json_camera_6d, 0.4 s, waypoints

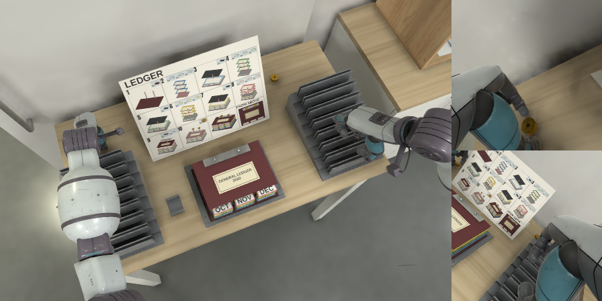R 325 -19 926, 1 38 93, -60 -74 31, 22, tips 24 28 133, 25 88 135, 9 54 92. L -417 -40 1195, 1 37 93, 51 80 -32, 23, tips 22 -28 153, 23 -88 154, 8 -55 93. Base. Camera 1114, -1 -38 -93
{"right": {"position": [0.325, -0.019, 0.926], "rotation": [-0.803, 0.556, -0.217, -0.596, -0.741, 0.309], "gripper": 0.022, "thumb": [0.024, 0.028, 0.133], "index": [0.025, 0.088, 0.135], "middle": [0.009, 0.054, 0.092]}, "left": {"position": [-0.417, -0.040, 1.195], "rotation": [0.859, -0.479, 0.183, 0.512, 0.795, -0.324], "gripper": 0.023, "thumb": [0.022, -0.028, 0.153], "index": [0.023, -0.088, 0.154], "middle": [0.008, -0.055, 0.093]}, "base": [0.000, 0.000, 0.000]}

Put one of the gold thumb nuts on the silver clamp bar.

{"right": {"position": [0.325, -0.019, 0.926], "rotation": [-0.803, 0.556, -0.217, -0.597, -0.741, 0.309], "gripper": 0.023, "thumb": [0.024, 0.028, 0.133], "index": [0.025, 0.088, 0.136], "middle": [0.009, 0.055, 0.092]}, "left": {"position": [-0.417, -0.039, 1.198], "rotation": [0.859, -0.479, 0.183, 0.512, 0.795, -0.324], "gripper": 0.022, "thumb": [0.022, -0.030, 0.153], "index": [0.023, -0.087, 0.154], "middle": [0.008, -0.055, 0.093]}, "base": [0.000, 0.000, 0.000]}
